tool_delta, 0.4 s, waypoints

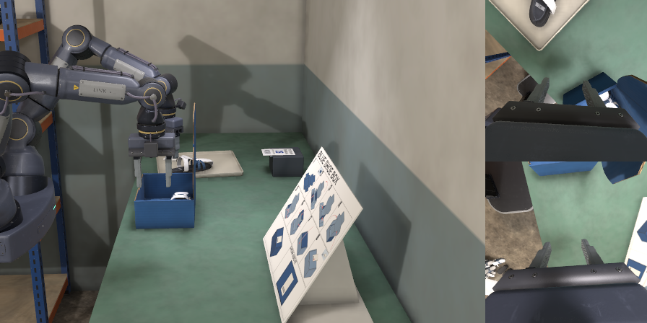R -218 516 1429, 0 100 0, 100 0 6, 60. L -246 589 1913, 0 100 0, 81 0 -59, 66. Base. Camera 1517, 0 31 95, 100 0 0

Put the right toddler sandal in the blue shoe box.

R500500500 L631419515500500550500
